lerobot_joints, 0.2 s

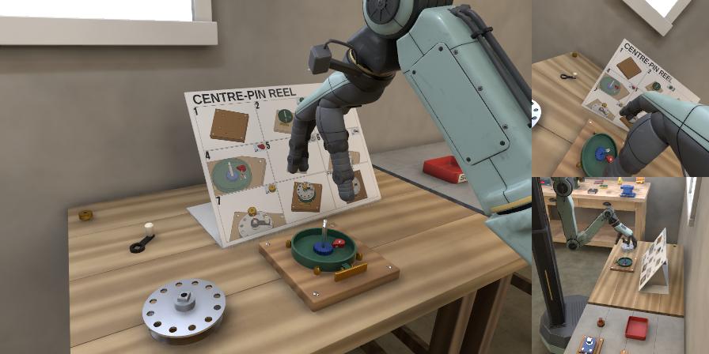R joints 10 -4 142 -10 -104 11, 453 -83 168, -4 1 -100, 89 -45 -4, 115, tips 20 -13 148, 30 124 150, 8 126 150, -13 48 80. Torso joints 650. Base. Camera 198 364 365, 58 -72 -37, -77 -63 1
{"j1.pos": 10.1, "j2.pos": -3.8, "j3.pos": 141.6, "j4.pos": -10.3, "j5.pos": -104.2, "j6.pos": 11.2, "grip.pos": 100, "thumb_x.pos": 19.5, "thumb_y.pos": -12.9, "thumb_z.pos": 147.5, "index_x.pos": 30.1, "index_y.pos": 123.8, "index_z.pos": 149.7, "middle_x.pos": 8.3, "middle_y.pos": 125.5, "middle_z.pos": 149.8, "ring_x.pos": -13.4, "ring_y.pos": 48.1, "ring_z.pos": 79.6, "t1.pos": 649.8, "forward.pos": 0.0, "left.pos": 0.0, "turn_left.pos": 0.0}

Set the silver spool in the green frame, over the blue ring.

{"j1.pos": 0.3, "j2.pos": -3.4, "j3.pos": 139.6, "j4.pos": -15.7, "j5.pos": -103.7, "j6.pos": 18.3, "grip.pos": 100, "thumb_x.pos": 19.6, "thumb_y.pos": -13.0, "thumb_z.pos": 147.7, "index_x.pos": 30.2, "index_y.pos": 125.7, "index_z.pos": 149.4, "middle_x.pos": 8.4, "middle_y.pos": 125.3, "middle_z.pos": 149.6, "ring_x.pos": -13.4, "ring_y.pos": 48.1, "ring_z.pos": 79.7, "t1.pos": 649.8, "forward.pos": 0.1, "left.pos": 0.0, "turn_left.pos": 0.0}
